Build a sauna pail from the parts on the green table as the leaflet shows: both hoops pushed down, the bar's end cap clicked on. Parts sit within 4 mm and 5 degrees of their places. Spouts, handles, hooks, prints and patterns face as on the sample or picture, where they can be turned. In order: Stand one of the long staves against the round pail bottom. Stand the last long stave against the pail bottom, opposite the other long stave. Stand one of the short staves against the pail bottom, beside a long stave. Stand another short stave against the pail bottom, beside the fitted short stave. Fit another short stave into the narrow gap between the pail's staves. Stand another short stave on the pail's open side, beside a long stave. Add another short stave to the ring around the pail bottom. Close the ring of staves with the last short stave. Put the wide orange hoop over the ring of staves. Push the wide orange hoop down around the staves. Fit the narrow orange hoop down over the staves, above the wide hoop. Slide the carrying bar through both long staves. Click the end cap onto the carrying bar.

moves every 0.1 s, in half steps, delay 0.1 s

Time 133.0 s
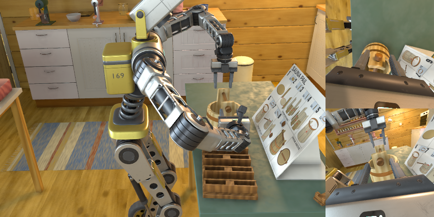C529 R556656526504501600600500496056e507618431 L558654582501600500600499496056e534587649

R498460448 L501438571
R499476468 L501448563
R500488485 L502462544
L502476528
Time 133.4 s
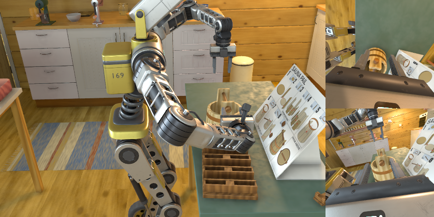C529 R555648516504501600600500496056e499612428 L558642594501600500600499496056e525583660

L501490513
hold
L500500500
hold
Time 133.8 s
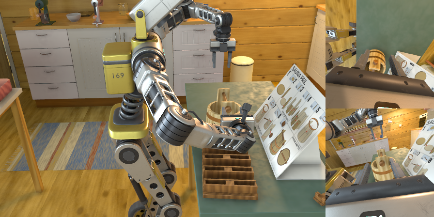C529 R555647514504501600600500496056e499611428 L558638599500600500600500496056e522582662

hold
hold
hold
hold
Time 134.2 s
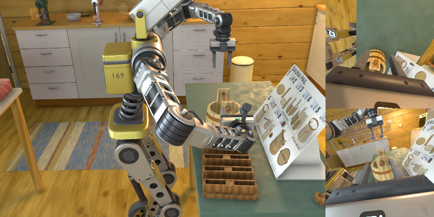C529 R555647514504501600600500496056e499611428 L558638599500600500600500496056e522582662

hold
hold
hold
hold
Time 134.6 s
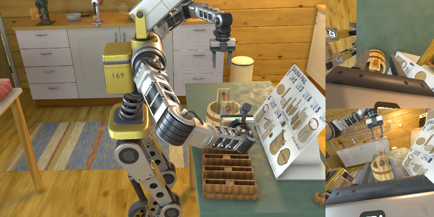C529 R555647514504501600600500496056e499611428 L558638599500600500600500496056e522582662

done
